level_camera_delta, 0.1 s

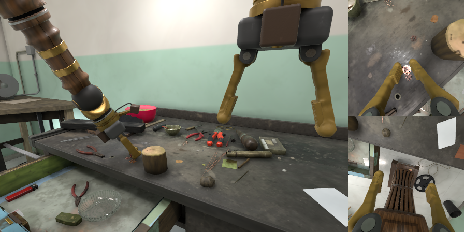R 124 61 227, 0 100 0, 87 0 -49, 100. L -128 240 516, 46 85 26, 50 0 -87, 18. Camera 259, 0 24 97, 100 1 0

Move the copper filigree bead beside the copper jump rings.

R500500500500500500500 L482500490500500500496
